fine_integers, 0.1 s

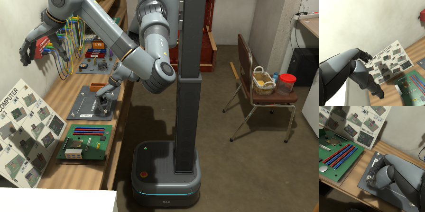R 314 180 56, -6 26 -97, 100 -2 -6, 0, tips 16 35 124, 25 59 126, 6 44 68, -13 42 61. L 407 449 473, 0 0 -100, -100 0 0, 96, tips 17 13 122, 29 -106 123, 6 -107 125, -18 -107 121. Base. Camera 34 1249 872, 1 -80 -60, -100 0 0
31357,17983,5558,-20860,-20273,-2035,1,1632,3514,12384,2457,5917,12562,560,4413,6766,-1335,4152,6082,40748,44890,47300,22214,-22212,8,9600,1688,1272,12193,2907,-10605,12346,560,-10697,12457,-1799,-10699,12101,0,0,0

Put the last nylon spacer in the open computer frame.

31465,17999,5245,-20861,-20275,-2034,34,1794,4044,12261,2354,5365,12398,560,4414,6714,-1348,4141,6023,40751,44876,47303,22215,-22214,6,9600,1688,1272,12193,2907,-10605,12346,560,-10697,12457,-1799,-10699,12101,0,-1,-4
